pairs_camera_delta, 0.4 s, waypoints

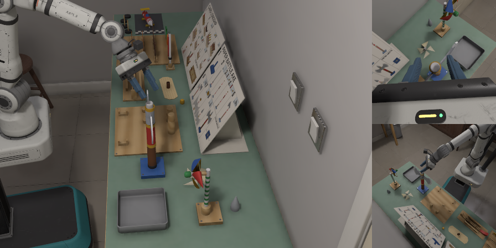R -123 -109 1472, 51 84 16, -61 49 -63, 52. Base. Camera 1167, 1 -79 -61

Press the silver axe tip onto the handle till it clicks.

position x=+0 y=+1 z=+0 rotation rx=+0.2 ry=-0.4 rz=+0.3 | base forward=+37 left=-1 turn_left=-1.3
